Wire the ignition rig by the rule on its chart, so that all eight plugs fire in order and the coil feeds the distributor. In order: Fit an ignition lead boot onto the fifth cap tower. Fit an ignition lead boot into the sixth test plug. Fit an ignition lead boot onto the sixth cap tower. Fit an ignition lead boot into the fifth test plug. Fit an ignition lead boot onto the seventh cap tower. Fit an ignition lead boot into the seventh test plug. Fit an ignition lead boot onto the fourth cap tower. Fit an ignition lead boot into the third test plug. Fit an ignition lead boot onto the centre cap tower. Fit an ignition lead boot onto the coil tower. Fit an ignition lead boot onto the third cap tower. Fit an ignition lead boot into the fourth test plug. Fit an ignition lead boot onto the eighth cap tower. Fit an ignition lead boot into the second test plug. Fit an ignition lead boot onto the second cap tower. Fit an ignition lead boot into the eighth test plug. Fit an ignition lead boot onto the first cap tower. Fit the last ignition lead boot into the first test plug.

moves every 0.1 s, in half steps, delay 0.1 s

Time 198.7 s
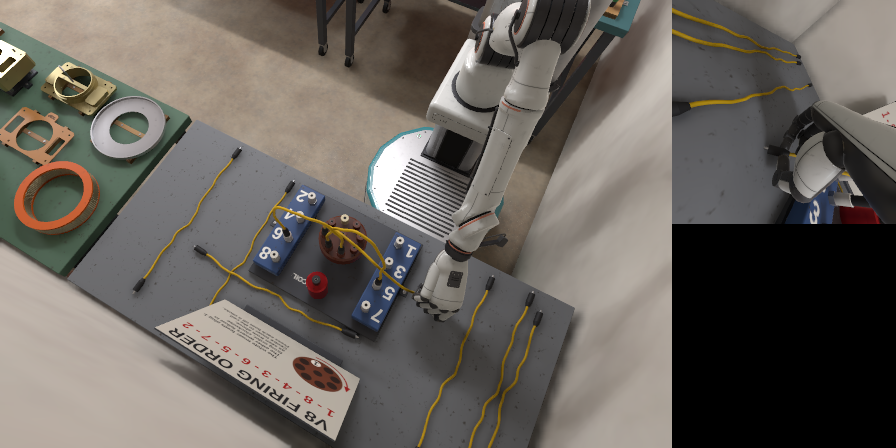C569 R564778310470595503492501400000t524551653i528581656m509562596r486557586l470557577e594632401

Rm500500496r499501496l500501497
R499496501t502512495i501487493m500500496r499501496l500501497
R496486502t502507497i500491495m500501496r499501496l500501497
R493474502t502505498i501493497m500501497r500502497
R492462503500502500500m500502498l500501499
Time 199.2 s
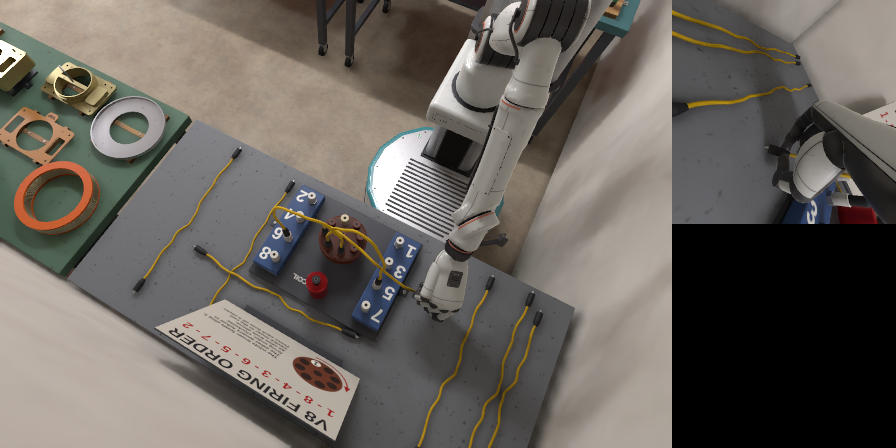C569 R563776310470595503492500400000t524550654i526581657m509563589r486559579l469559572e594630403

R492458503r500502499
R494458497502504504500t501507498i501492496r499502500
R496466496503506506500t501508497i501491495
R501468496503510506500t501510496i501490494
R504466493505512507500t502511495i502488494
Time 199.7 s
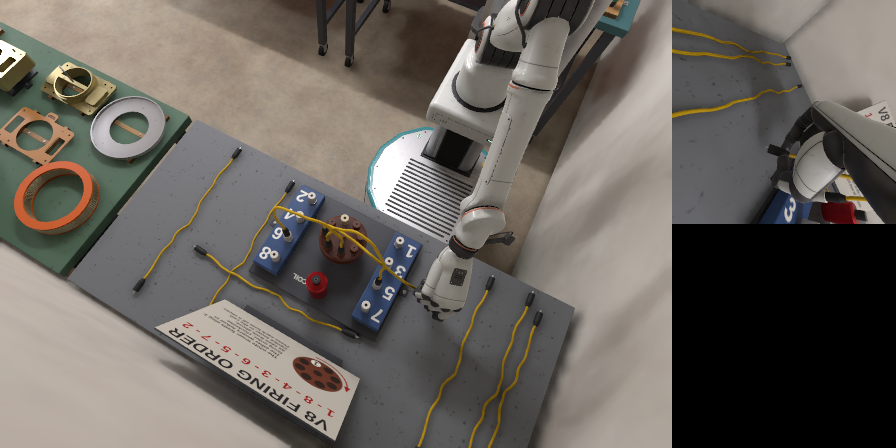C569 R562766309468594506486502401001t524550654i526581657m509564588r485561579l469560572e596626407

R507456490506514511500t502513495i502487493m500500501
R506448487508516512500t502515494i503485492
R508428483511524518500
R509414478512530522500
R506406476514532523500
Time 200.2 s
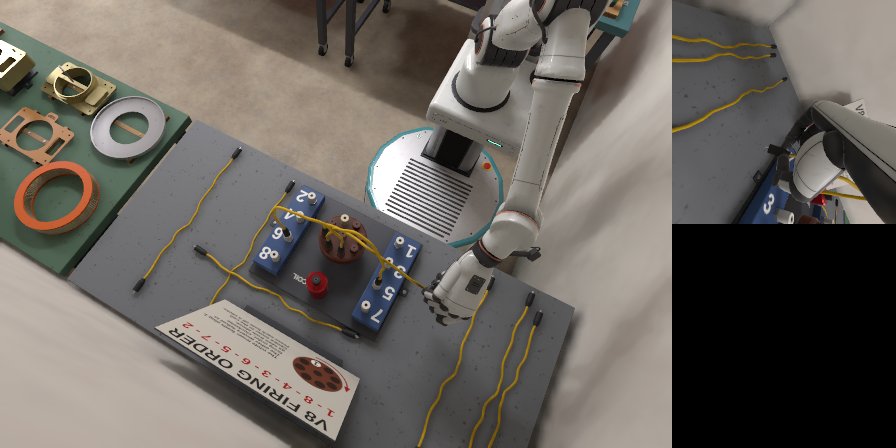C569 R563749305457588520467506406000t524551654i526580657m509564589r485561579l469560572e603626407

R496406472515534525500
R477410471517538526500
R458416472518540527500
R439430477518536527500
R430446482515532525500
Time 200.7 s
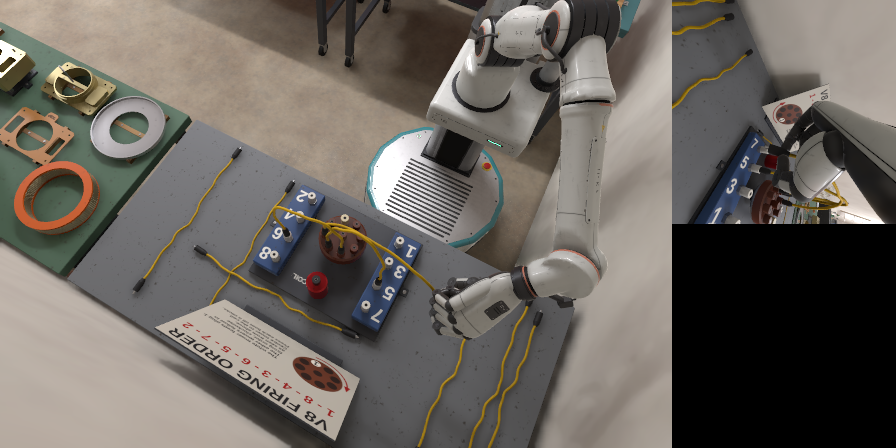C569 R555725299451573548436507423000t524551654i526580657m509564589r485561579l469560572e606637393

R424458482512530525500
R416486485511528524500
R412518490511524521500
R419556499508514515500
R435584509
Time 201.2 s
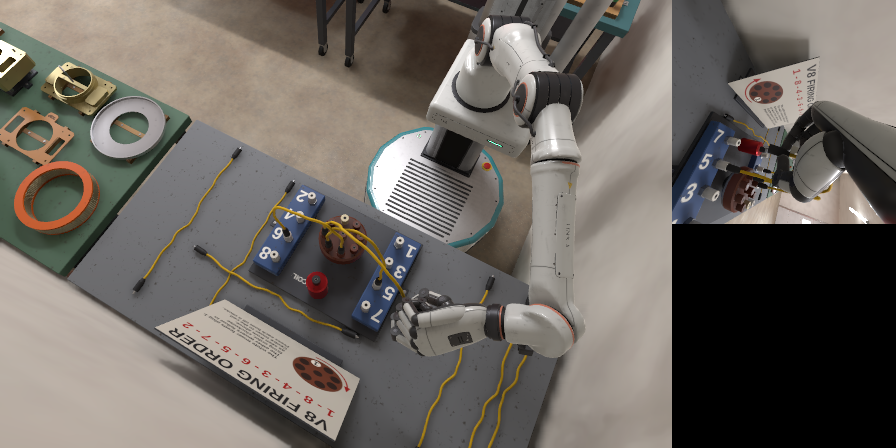C569 R534725295454560566419502441000t524551654i526580657m509564589r485561579l469560572e599662377

R451588518500500506500
R460578526
R470564530
R476550529
R481532526
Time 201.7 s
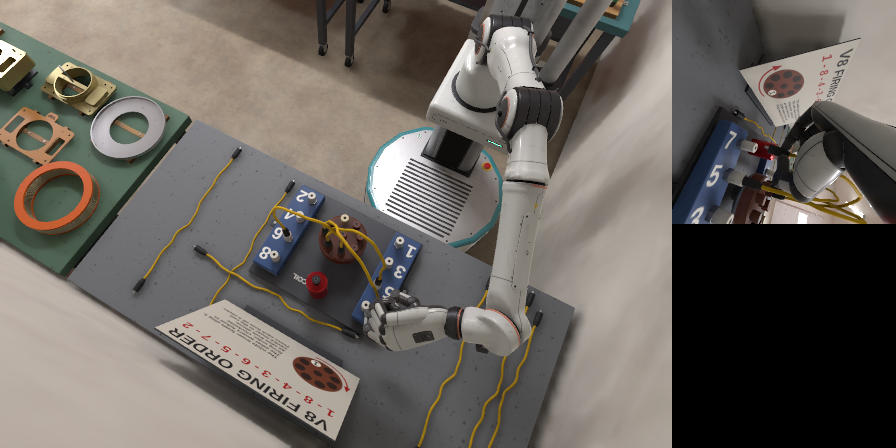C569 R525744301453558566419501441000t524551654i526580657m509564589r485561579l469560572e595665376

R485518522
R491506513
hold
hold
hold
R492502506
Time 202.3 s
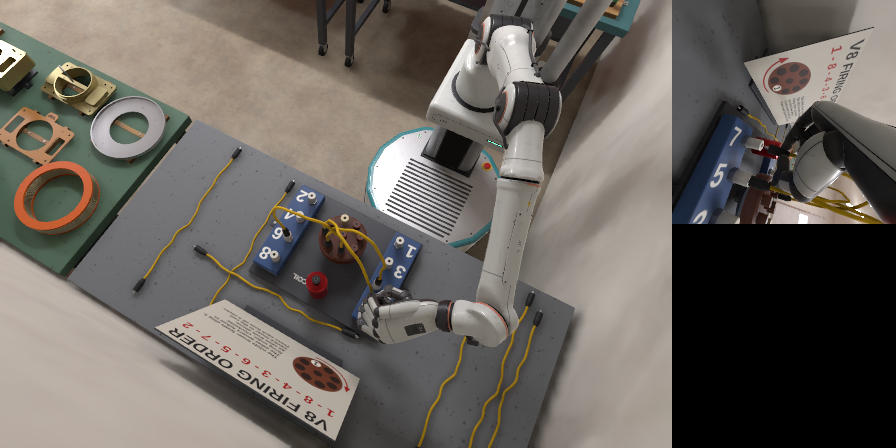C569 R522748304452558566419500441000t524551654i526580657m509564589r485561579l469560572e594663377

R485506508
R481510509
R482512508
R483510509
R485506508
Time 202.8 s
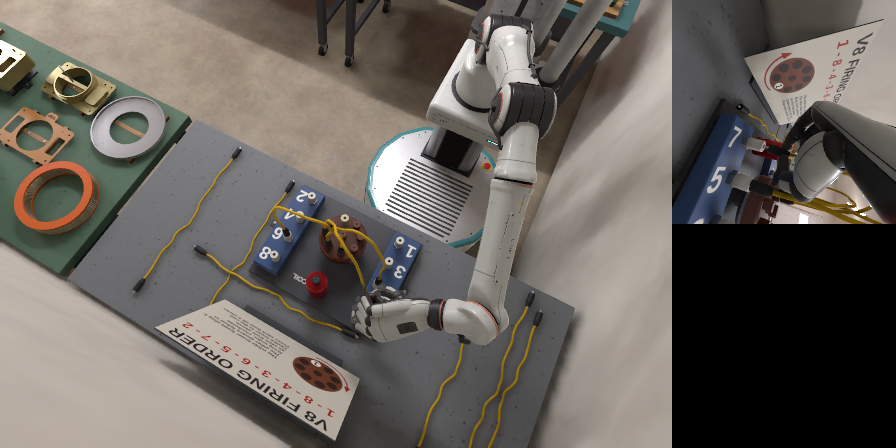C569 R518751306452558566419501441000t524551654i526580657m509564589r485561579l469560572e591664377

R488504508
R492504506500500503500
R500502503506500511500
R508502497514500521500
R514504494518502525500
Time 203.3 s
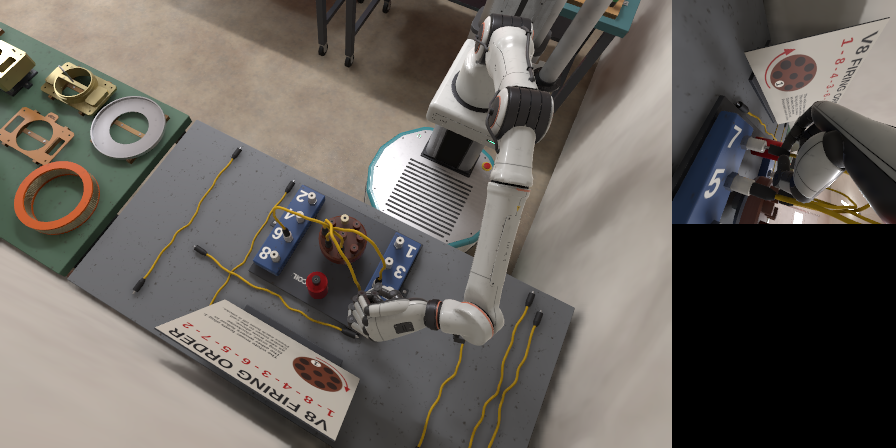C569 R517752306449554567419498441000t523551654i526580657m509564589r485561579l469560572e591666376

R514504494517502523500
R508504500511500515500
hold
hold
hold
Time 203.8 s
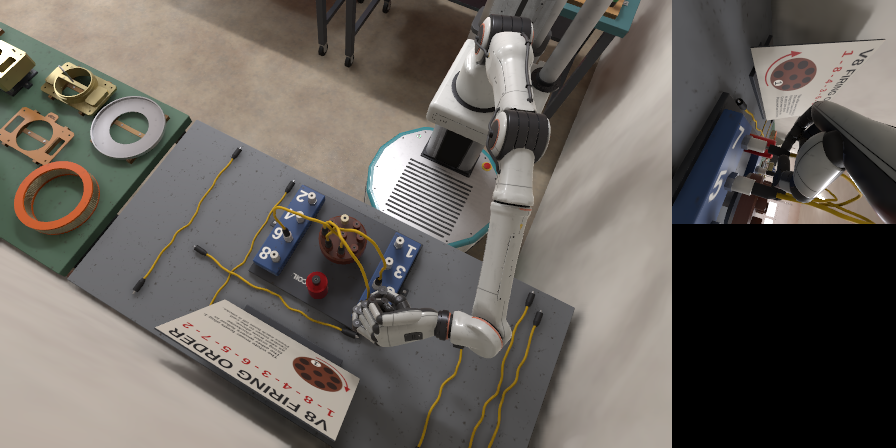C569 R519751305443540572420492441000t523551654i526581657m509564589r485561579l469560572e594678372

R499508504500500503500
R499514507499500504500
R500518508496500504500
R502520507496500504500t505514494i503484491
R500524506
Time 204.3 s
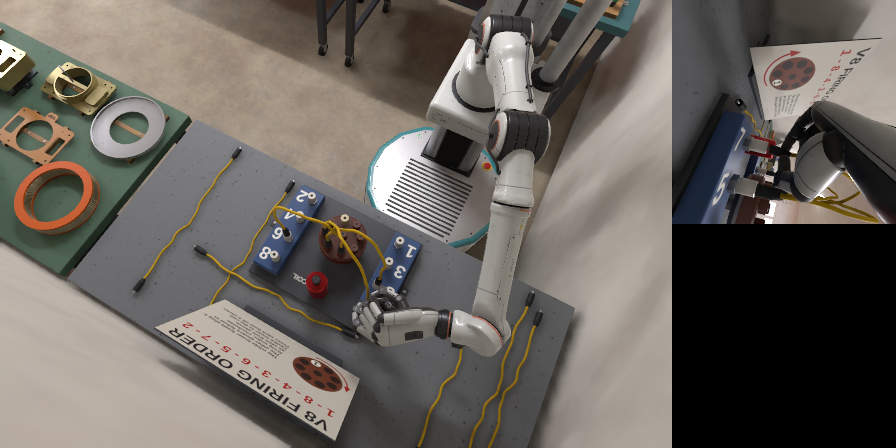C569 R519753305441539571420487441000t522551653i526581657m509564589r485561579l469560572e595678372

R499524507
Rt504514494
R500518508
hold
hold
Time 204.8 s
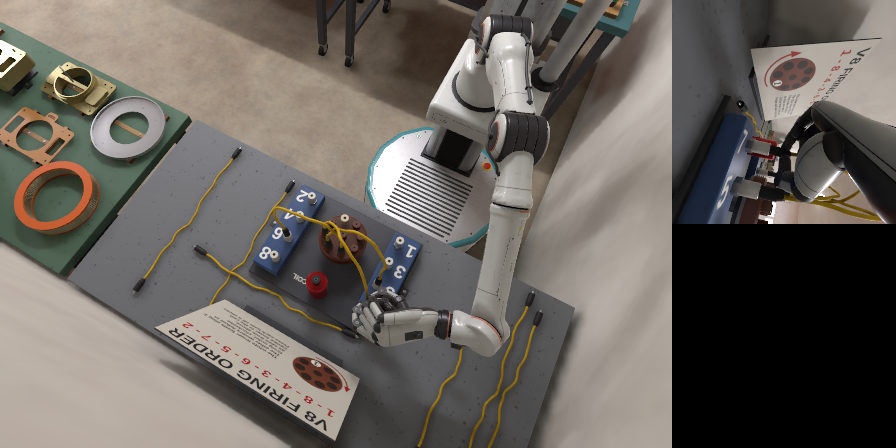C569 R518753305441539571420487441000t521552653i526581657m509564589r485561579l469560572e595679372

R500510506
R499504504
R497500503
R499498501
hold
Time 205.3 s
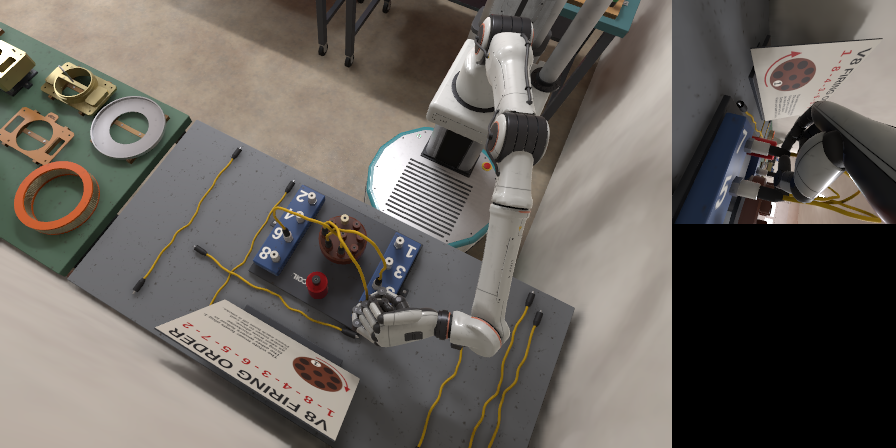C569 R518753305442539571420488441000t522551653i526580657m509564589r485561579l469560572e595679372

R500498503
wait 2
Rt502507497i502492496
Rt499500500i500499500
Rt500499500i500501500
Rt500499500i499501500
Rt501498499i500502499
Rt501498499i500502499
Rt501493502i499508499m500498506r500498505l501498504
Rt501494502i499507500m500499508l500498504
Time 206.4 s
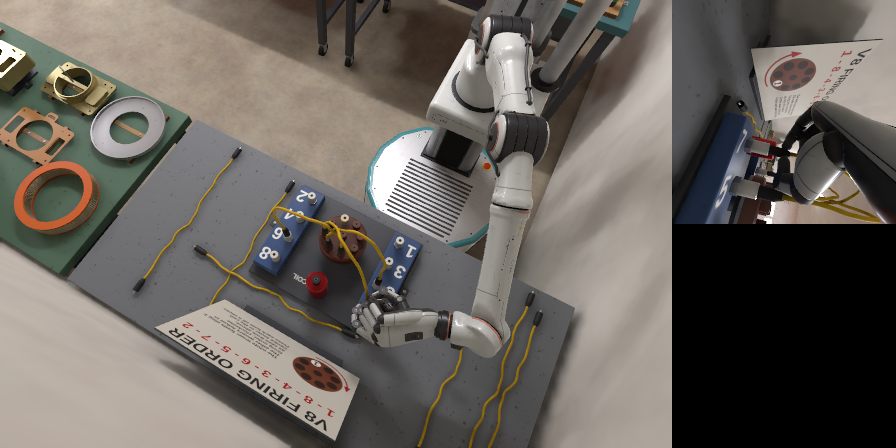C569 R518753305441539571420488441005t523548653i525584657m509564589r485561579l469560572e595679372

Rt501497501i499504500m500500508r501496506l501497508
Rt501500500m500500509r500498507l500499505
Rm500499507r500499506l500500504
R500496503m500499505r500501505l501500502
Rm500500503r500500503l501500502
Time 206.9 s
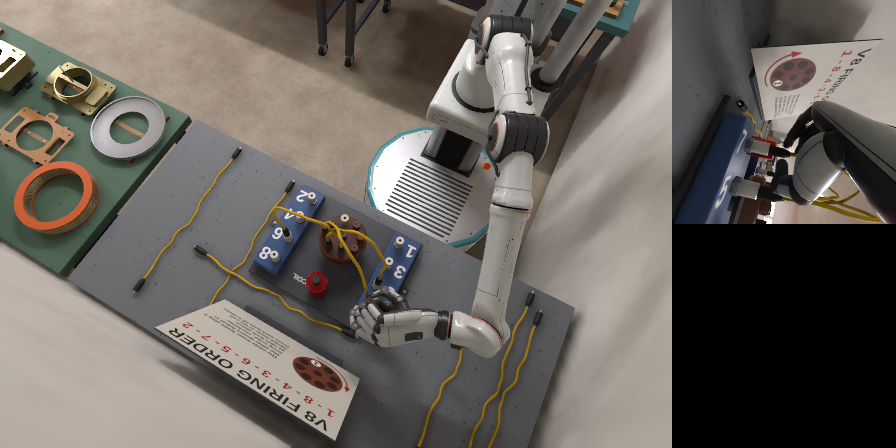C569 R518753305441539571420488441011t524543654i525590656m509562602r486557589l469557580e595679372

R500498500r500500503l501500502
R504498496l500500502
R509496487l500499502
R520492472
R530486455l501499501
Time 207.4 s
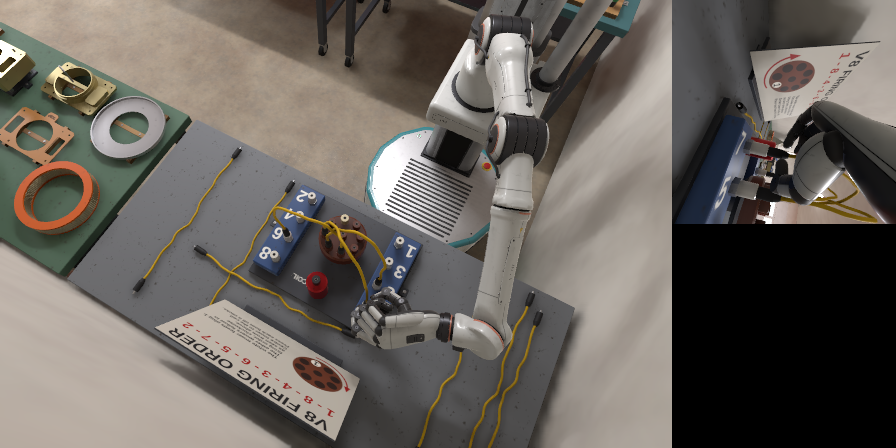C569 R520753303442539571420488441011t524544654i525590656m509562605r486557593l469556584e595681371

R539476451503496503500t500499500i500501500
R544458461517486508500
R539438478523482507500
R522426506511494499500
R500428530497508492500
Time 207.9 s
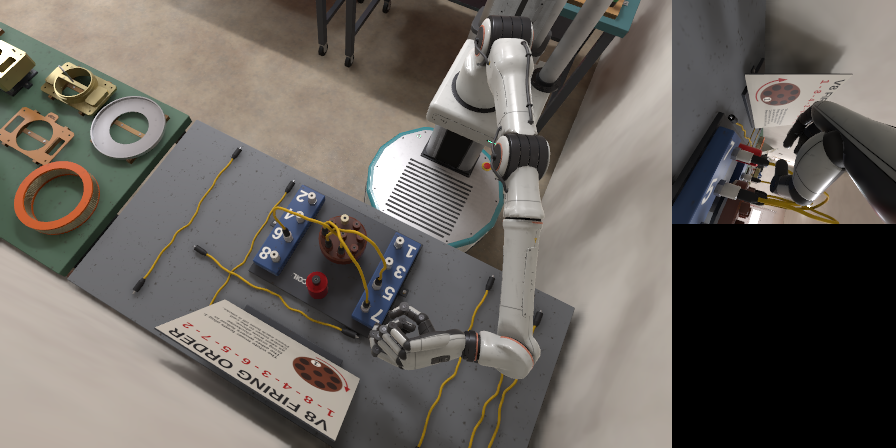C569 R530743292435529570425492434013t524543654i525591656m509562605r486557594l470555585e602691369

R491448530493510493500
R494470519496508496500
R496488510
hold
hold
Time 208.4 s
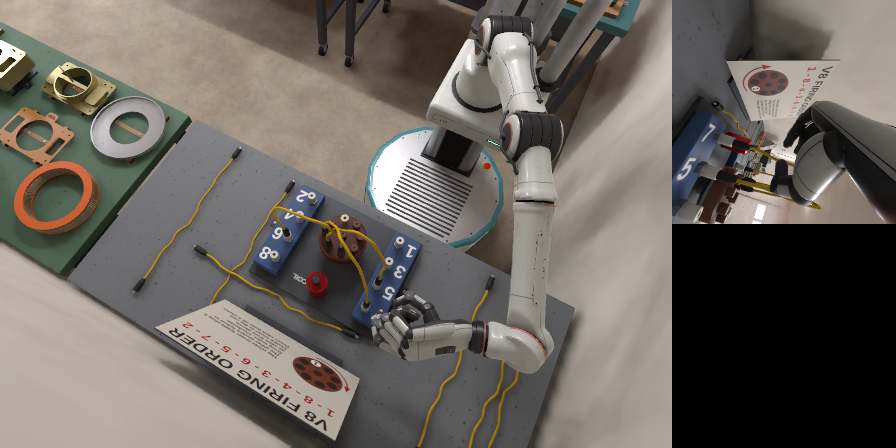C569 R530732296440534572422493438013t524543655i525591656m509562605r486557594l470555585e601678371

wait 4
R499498504
hold
hold
hold
B498506500
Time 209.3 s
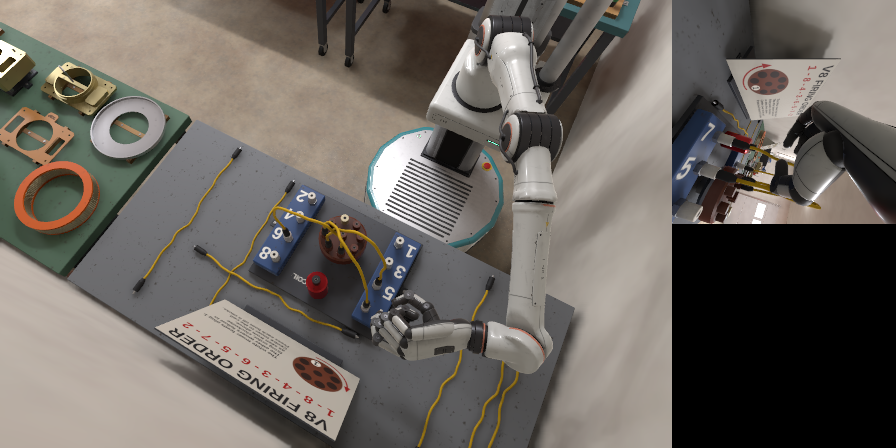C569 R529732297440534573421493439013t524543655i525591656m509562605r486557594l470555585e600678371

B495519500
B491534500
B489545501
B488548501
B489543500
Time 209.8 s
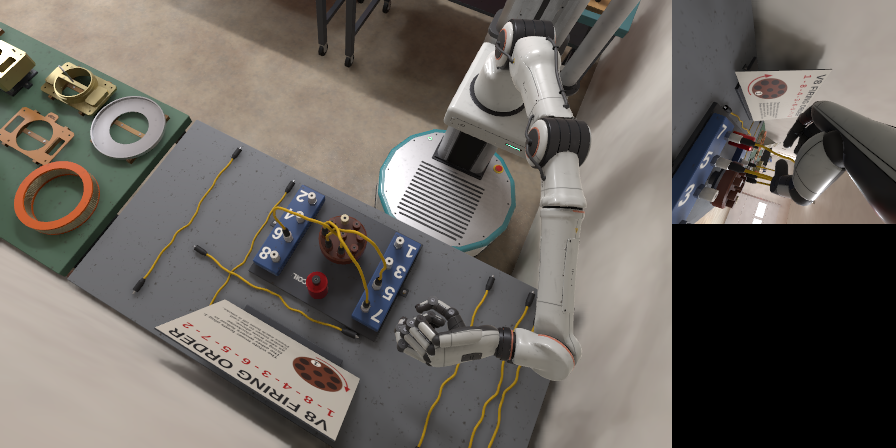C569 R546732292440534573421493438013t524543655i525591656m509562605r486557594l470555585e614678368

B491532500
B496516500
hold
hold
hold
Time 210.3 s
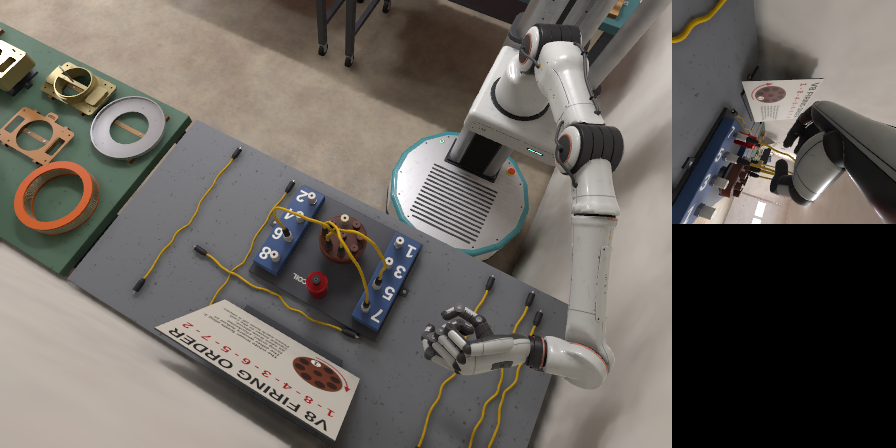C569 R556732290440534573421493438013t524543655i525591656m509562605r486557594l470555585e628678364

hold
hold
hold
hold
R503502503496494504500
R509508505492488506500
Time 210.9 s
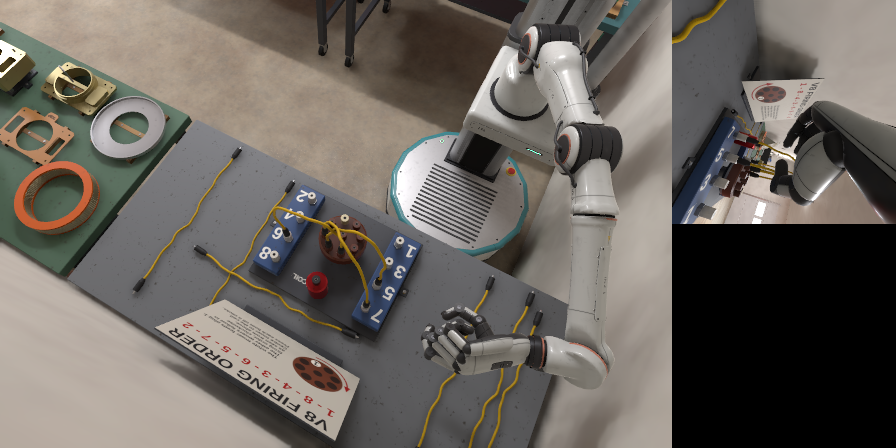C569 R557732290440534572422493438013t524543655i525591656m509562605r486557594l470555585e628676365

R515514508489480506500
R515516511487474505500
R516518512486470503500
R516518515483466501500
R518518516483462498500
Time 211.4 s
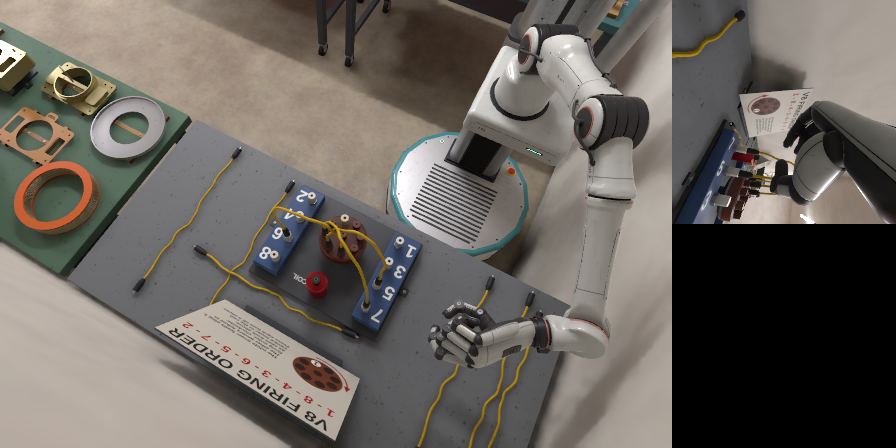C569 R560737290423537552439481423013t524543655i525591656m509562605r486557594l470555585e632656373

R518518519484460494500
R519520520484456488500
R519520523487450485500
R521516525488450484500
R519514523491452483500
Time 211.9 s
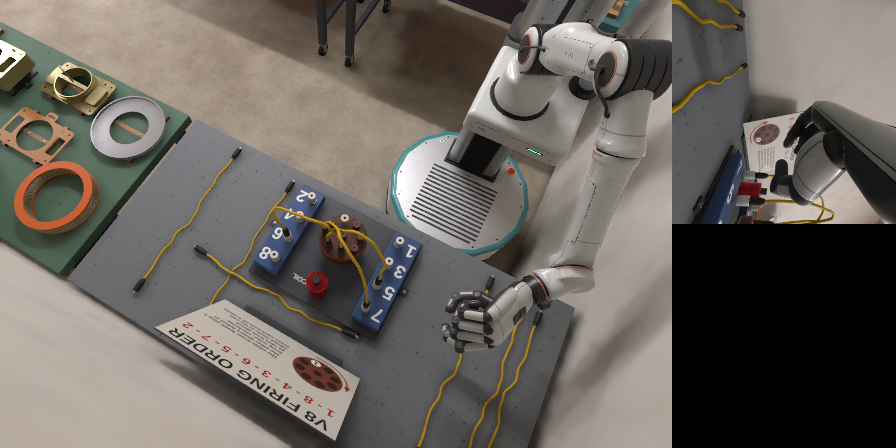C569 R565743293413548511474473407013t524543655i525591656m509562605r486557594l470555585e630636387

R518510519495454482500
R516508518496458483500
R515506519496460483500
R517506520499460483500
R518504522501460484500
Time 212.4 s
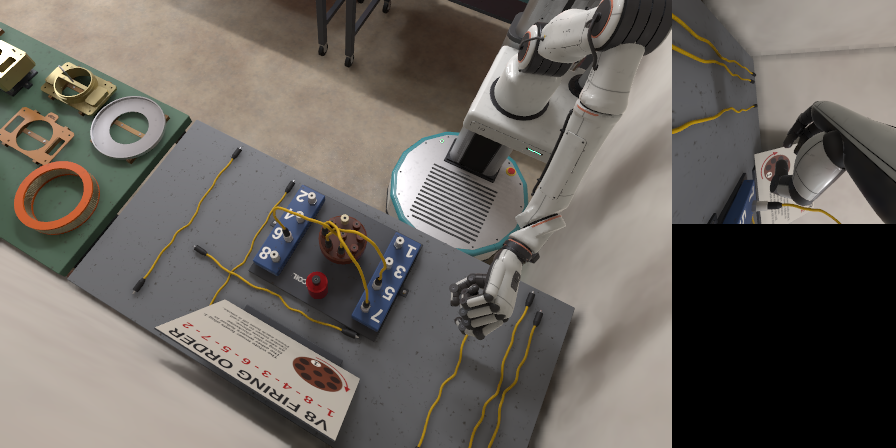C569 R572747296424560474509470405013t524543655i525591656m509562605r486557594l470555585e624626400

R518504522502460486500
R517504523505462486500
R515504525505464486500
R514504526508466485500
R512504525508466485500
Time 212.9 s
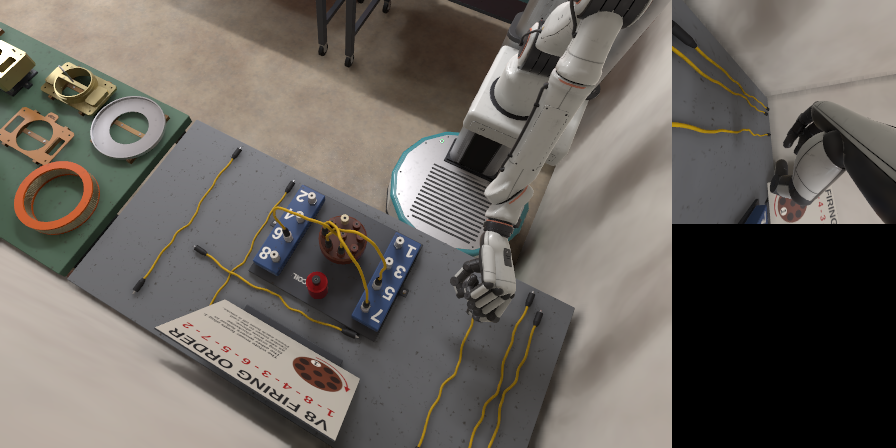C569 R579750301446570454538472412013t524543655i525591656m509562605r486557594l470555585e617622410

R512504525509466484500
R511506524509466484500
R511506521512466484500
R514506518516468479500
R517504511519468474500
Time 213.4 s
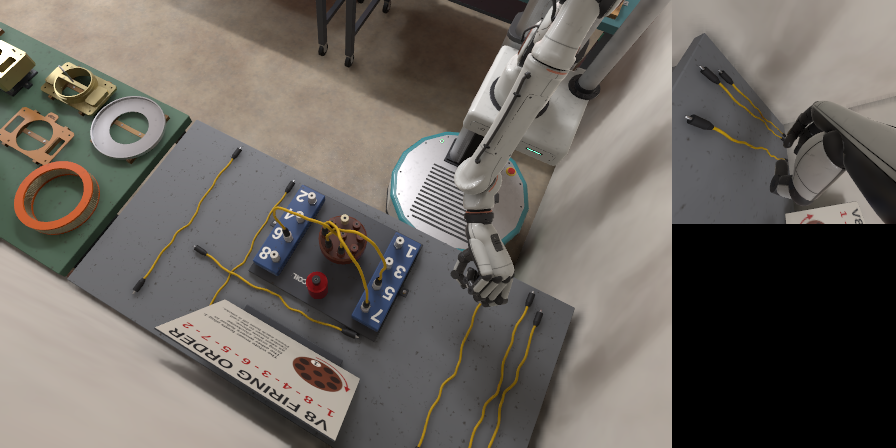C569 R585752307469580448559473424013t524543655i525591656m509562605r486557594l470555585e611622413

R521504503521468471500
R525506499525470469500
R530506497531472469500
R531506496535474470500
R531508496540476471500
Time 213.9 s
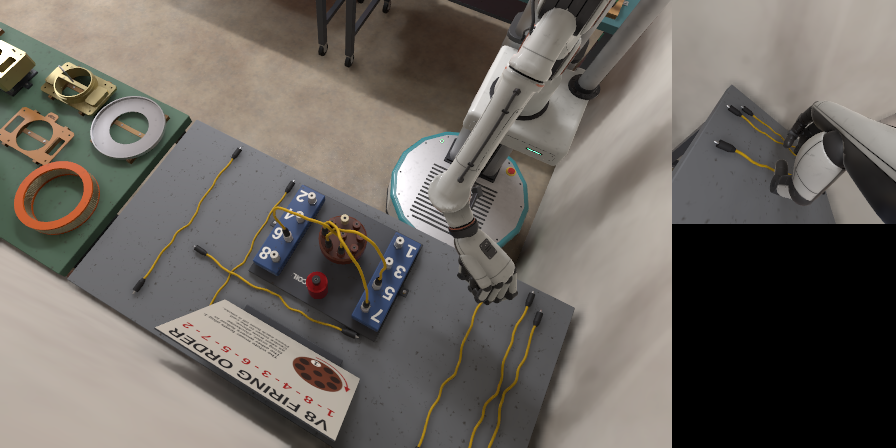C569 R594755310505593464572472436013t524543655i525591656m509562605r486557594l470555585e604628407

R531512499547478475500
R530514500550480481500
R529522504555484488500
R523534510559486494500
R518556513545490501500
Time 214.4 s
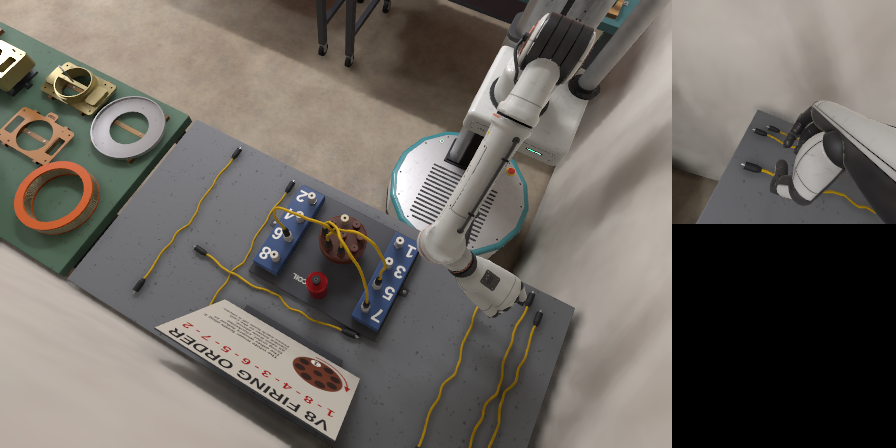C569 R604760313526596512580485441013t524543655i525591656m509562605r486557594l470555585e599643392

R514574518526496502500
R511564518510500501500
R505540510
R502518504
hold
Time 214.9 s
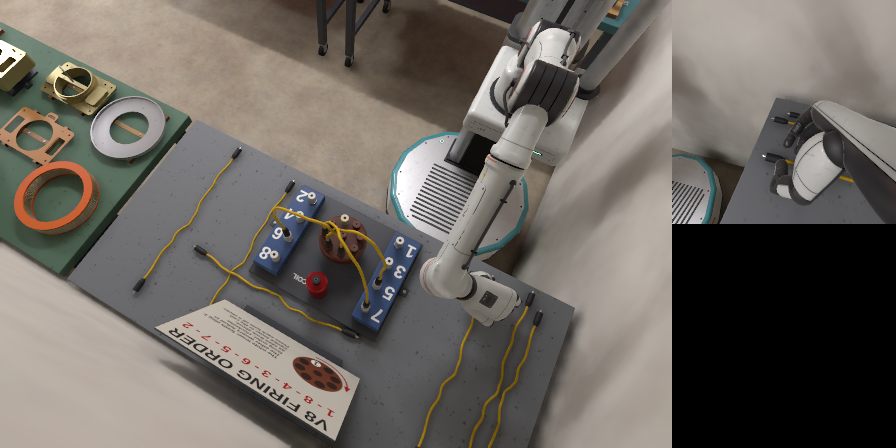C569 R607776318525590536582500443013t524543655i525591656m509562605r486557594l470555585e598656381

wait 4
R501498501
hold
hold
hold
R501504501500494500500
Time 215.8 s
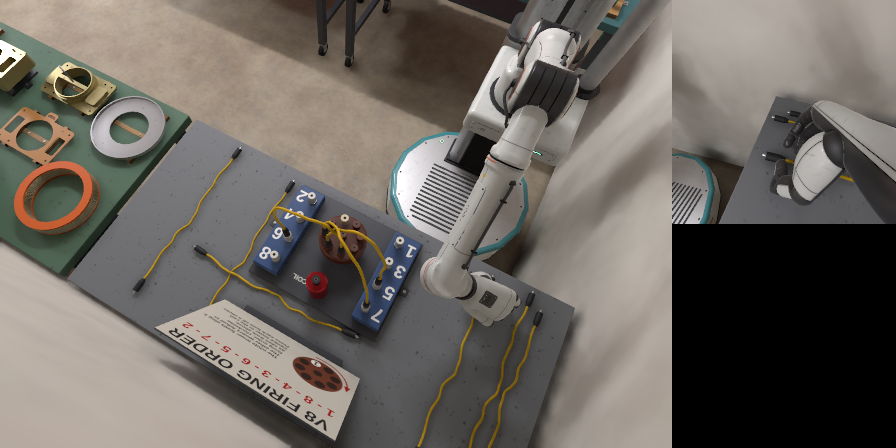C569 R607776317525590535582500443013t524543655i525591656m509562605r486557594l470555585e598656382

R503510503501488499500
R504516504504486498500
R506520505504484498500
R506520505501488499500
R504518504500492500500
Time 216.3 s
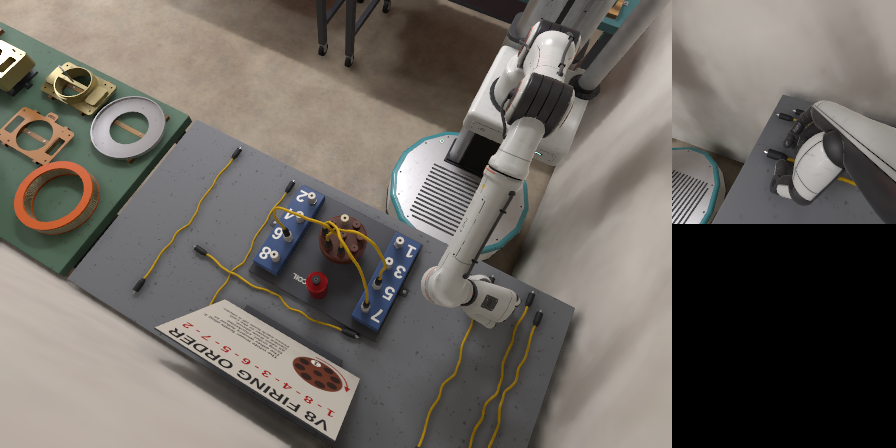C569 R608780318521589540588500453013t524543655i525591656m509562605r486557594l470555585e599663378

R502514504500496500500
R503512506
hold
Rt500505501i500496501
hold
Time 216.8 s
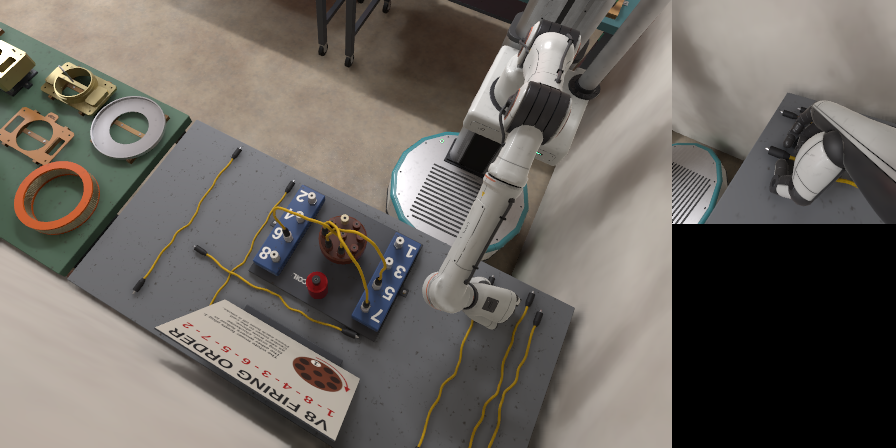C569 R608782318520589541589500455012t525543654i525591656m509562605r486557594l470555585e599665377

Ri500496501
Ri500496501
Ri500496501
Rt499502500i500496500
Rt499503500i501496500
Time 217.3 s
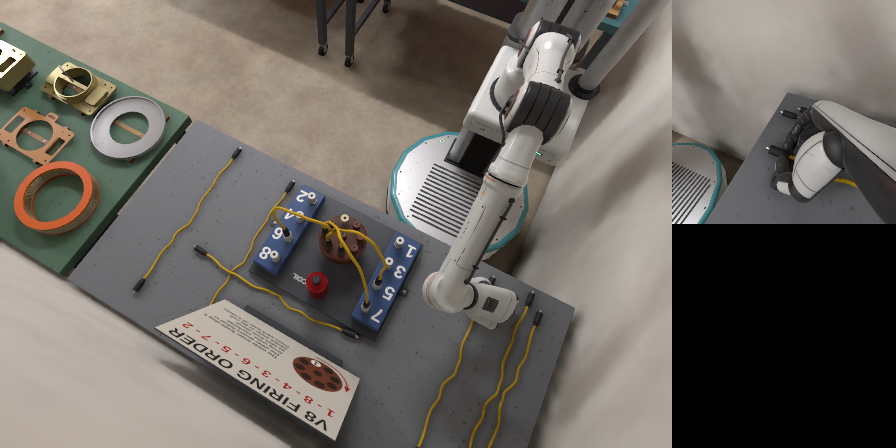C569 R608782318520589540589500455004t526548654i525584656m509562605r486557594l470555585e599664377

Rt499503500i501496500
Rt499504498i500496498m500500499r500500499l500500499
Rt500510496i501491495m500499495r500500496l501500496
Rt501515493i503487492
Rt501514494m500500495r500500496l501501496
Rt500514495i502487494m500500495r500500496l501501496
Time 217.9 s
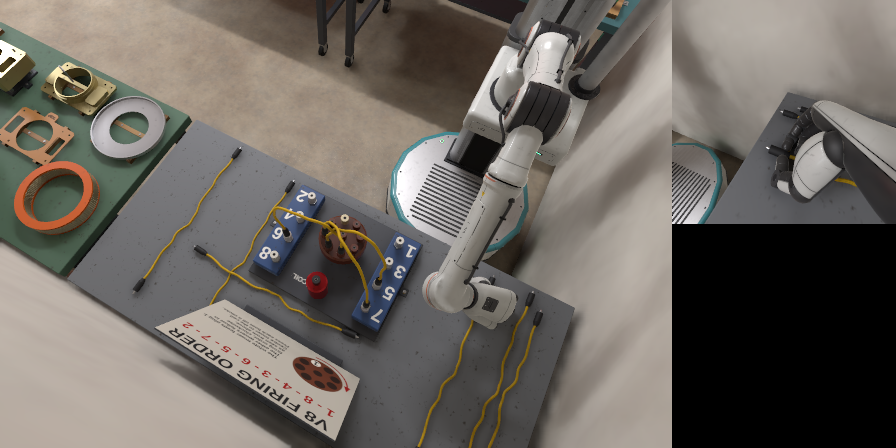C569 R608783318520589541589500455000t526550653i527581655m509561601r486557590l470556581e599665377

Rr500500496
Rm500500496r500501496l500501497
Rm500500496r500501496l500501497
hold
R500496503t501514494m500501496r499501496l500501497
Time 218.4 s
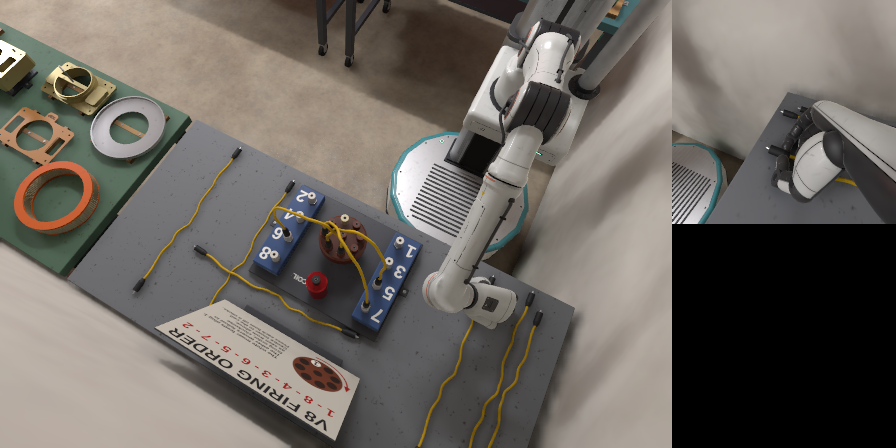C569 R608783319520589541589500455000t525550653i526581655m509562594r486557584l470558576e599664377

R500484503
R499462504502508504500t501512495i502488494m500501497r499502498l500501498
R497438506502520513500t501507497i502492496m500502498r500502498l500501498
R491428510505532524500t501505498i501494497m500502498
R481434521507542534500t501507497i501492496m500501499r500502499
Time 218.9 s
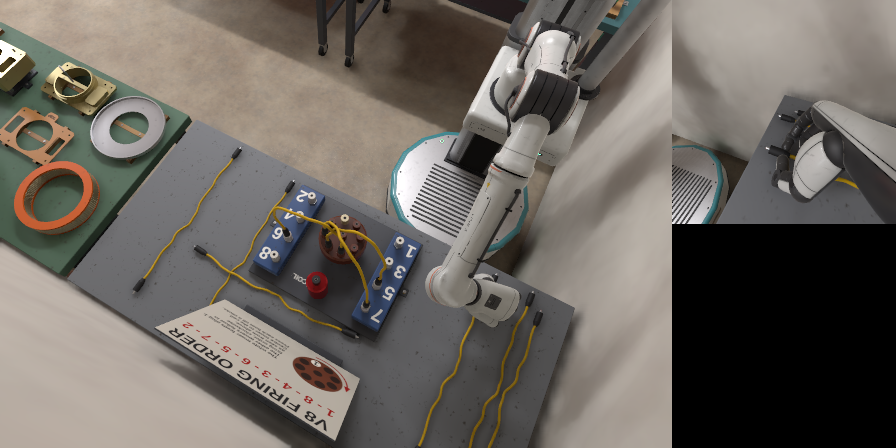C569 R608773319518590540584507446001t525550654i526581656m509564589r486559580l469559572e602651383

R474440528510546539500t501510496i501491496
R468430533522534539500t501512495i502489495
R456418533534520534500t501513494i502488494
R442414531545512533500t502514494i503486493
R431416532548508536500
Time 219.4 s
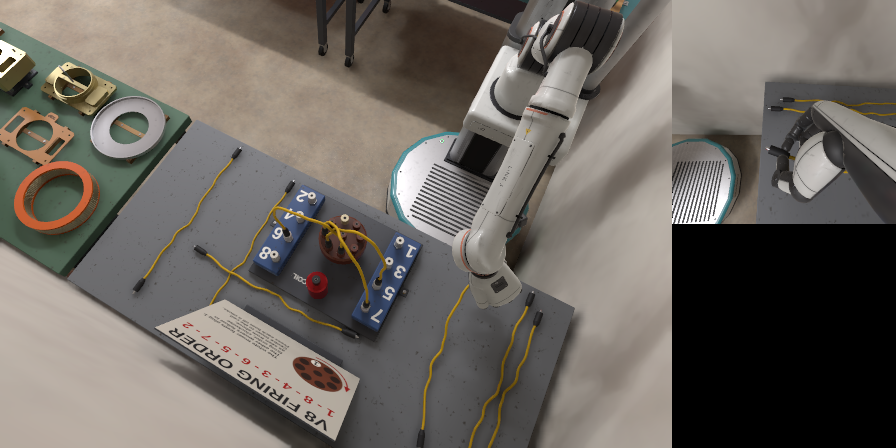C569 R599757327505586551558540429001t525550654i526581656m509564588r486561579l469559572e609635394

R419414529534504539500t503515494i503485493
R416410527513496539500
R419406521486476528500
R426410513467454516500
R431416510459444512500
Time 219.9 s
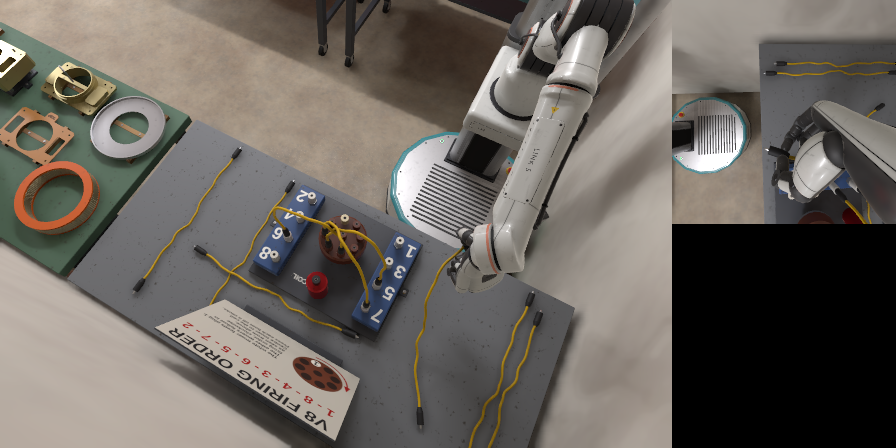C569 R575730334476576561543565437001t525551654i527580656m509564588r486561579l469559572e613626405

R442424507461444513500
R446424505464442519500
R449422505467442524500t503513494i502487493
R455420505469446528500t503515493i502486492
R458416505472448534500t502513494i501487493
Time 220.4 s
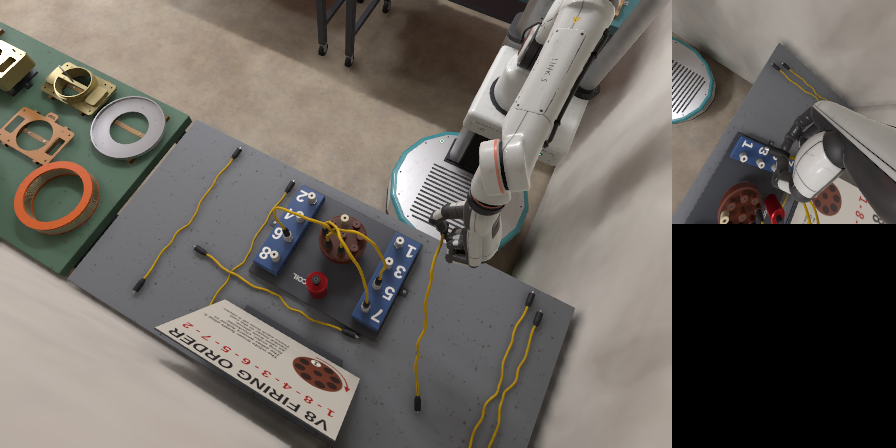C569 R557710332443582509567552447001t525550654i527580656m509564588r486561579l469559572e621614428

R464412507472448540500t502509496i501491495r499501499
R469406510474448544500t501507497i501493496
R481400512477450549500i501494497
R493398510478454553500t502509496i502492496
R521398503478458553500t502511496i502490495
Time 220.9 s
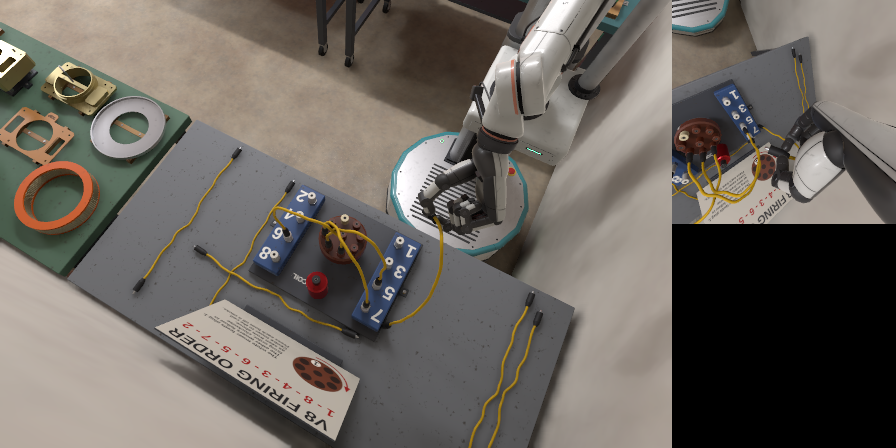C569 R548683330424550458564568464001t525550654i526581656m509564588r485561579l469559571e635610451

R551406495478462545500t503512495i502489494
R584438479478472521500t502507497i501493496
R607474465480482498500t502508497i501492496
R616510459486488482500t503510496i502490495
R605540465492492473500t503512495i502489494
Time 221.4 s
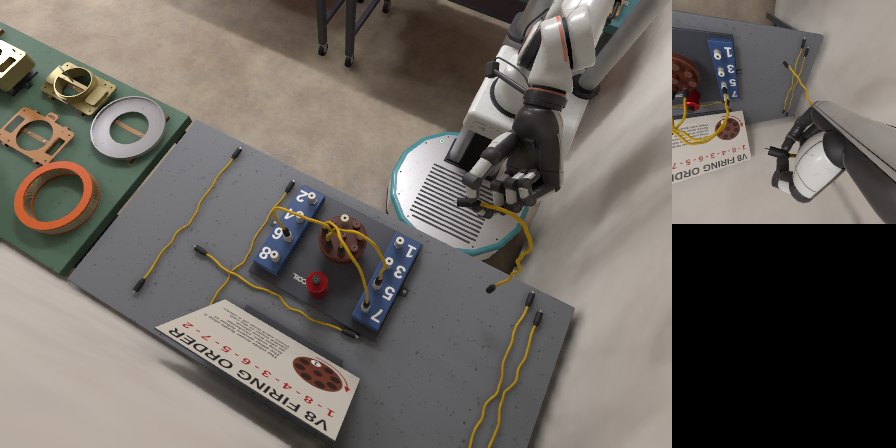C569 R569665324431522431558574465001t525550654i526581656m509564588r485561579l469559571e643612468

R563580482495494476500t503514494i502487493
R518610498496496483500t502515493i503485492l500500501
R481612512497498486500t502516493i503484492
R459596522497502486500
R443576527495504482500l501500500
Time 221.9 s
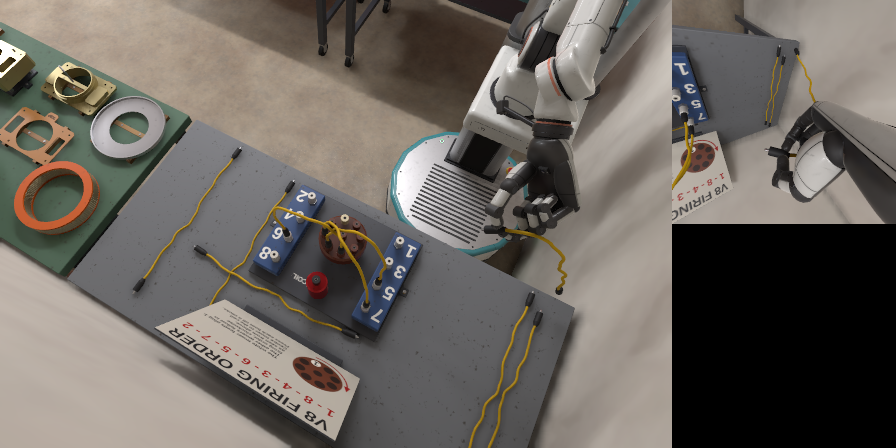C569 R578687322436529429569562463000t524551654i526580656m509564588r485561579l468559572e641611464

R435564527492506479500
R418560531489508474500
R403566536484510470500
R391566539483512468500
R389568539484514467500
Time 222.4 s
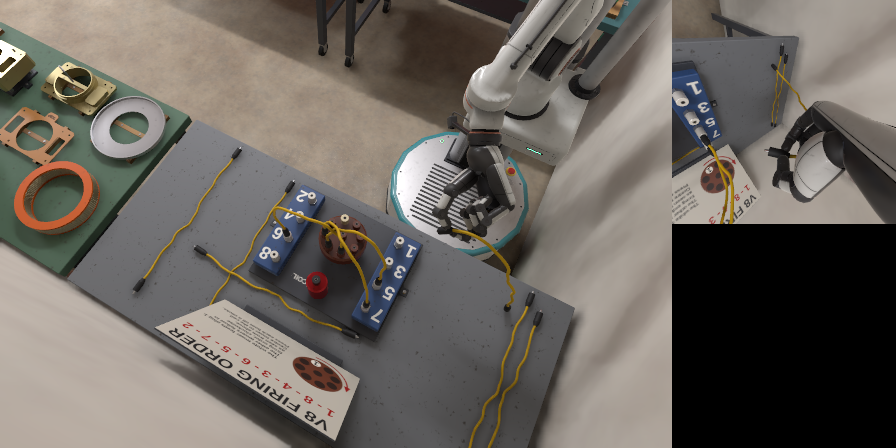C569 R559706329439537430578541454000t524551654i526580656m509564588r485561579l468559572e634610450

R391568539484514467500
R393572540484514467500
R395572535486514471500
R401574526488512478500
R416570512491508486500t503515493i503485492
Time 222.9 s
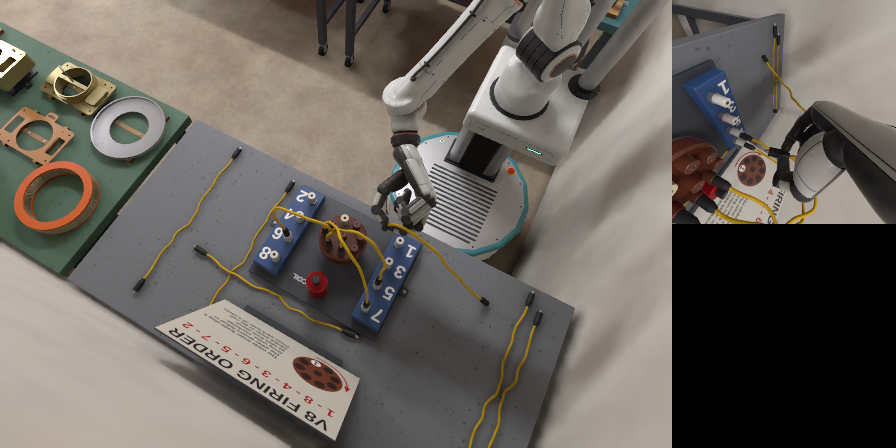C569 R526727340444546431579505439000t524551654i526580656m509564588r485561579l468559572e597620433

R435560500495504493500
R457544491t503516492
R477526487
R492510490
Rt503515493
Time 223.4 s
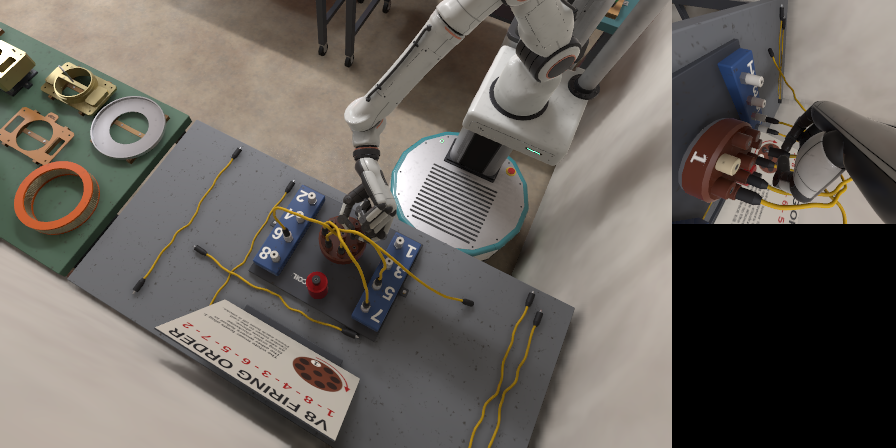C569 R512740339446547431578499438000t523551654i526580656m509564588r485561579l468559572e584629429

Rt502511495i502489495
Rt502507497i501493497
hold
hold
R503498500
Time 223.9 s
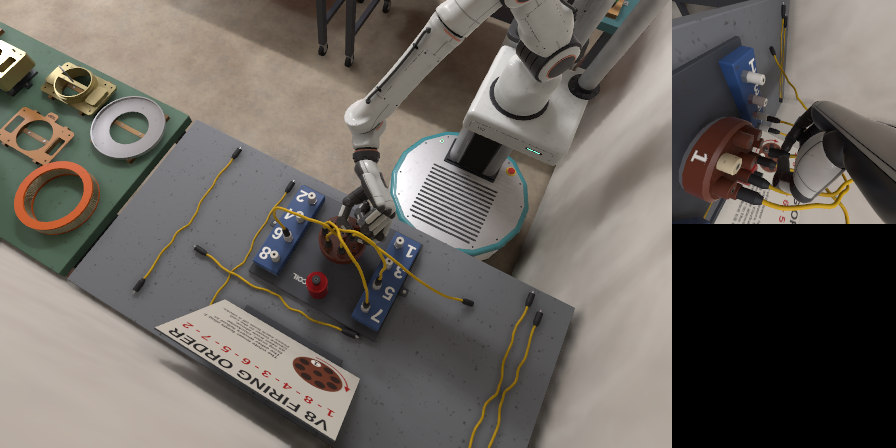C569 R512740338445547431578500437001t523550655i526580657m509564588r485561579l468559572e584629429

R504498498
hold
hold
R503496503
hold
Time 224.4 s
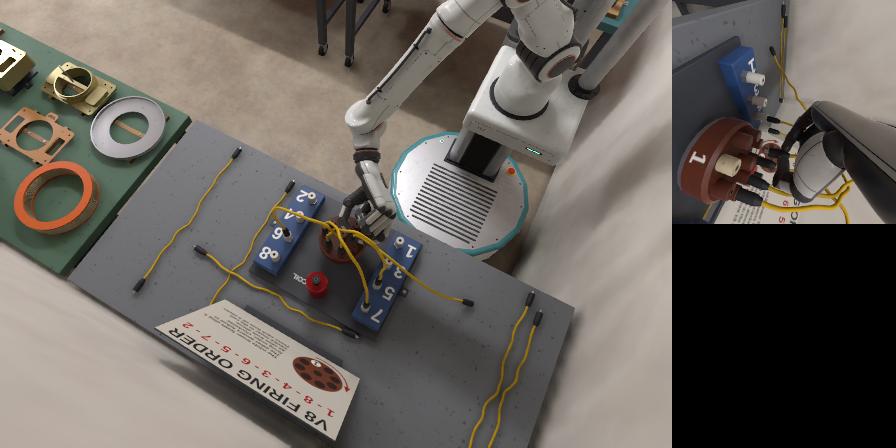C569 R512740338445547431578500437001t523550655i526581657m509564588r485561579l468559572e584629429

R501498501
hold
hold
hold
hold
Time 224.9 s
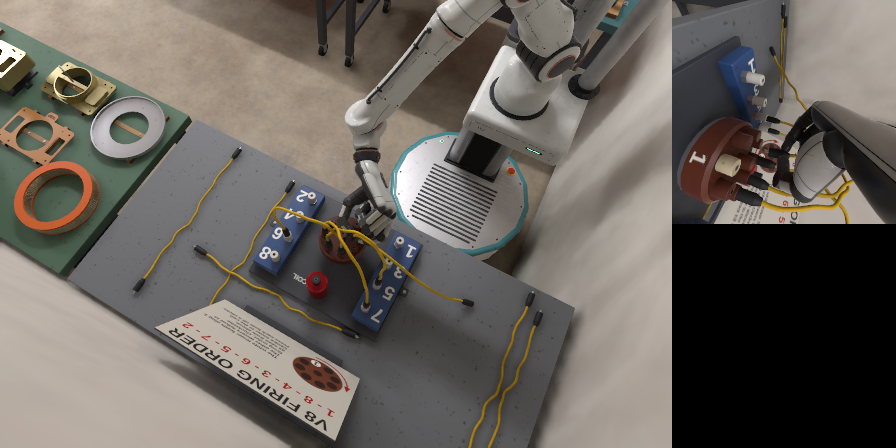C569 R512740338445547431578500437001t523550655i526581657m509564588r485561579l468559572e584629429

hold
hold
hold
hold
hold
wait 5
